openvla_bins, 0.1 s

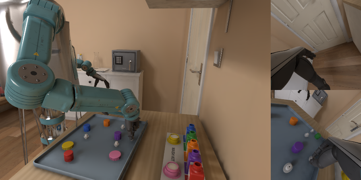R -14 197 697, -3 96 28, 31 -26 91, 2, tips 15 33 125, 16 56 126, 6 43 75. L -284 -7 1326, -2 96 28, -93 9 -37, 96, tips 15 12 123, 21 -106 124, 4 -106 125. Base. Camera 419, 2 -96 -28

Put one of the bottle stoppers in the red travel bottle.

131 118 121 128 118 125 0 128 130 127 128 126 128 128 128 128 128 128 128 128 128 128 255 128 128 128 128 128 128 128 128 128 128 128 128
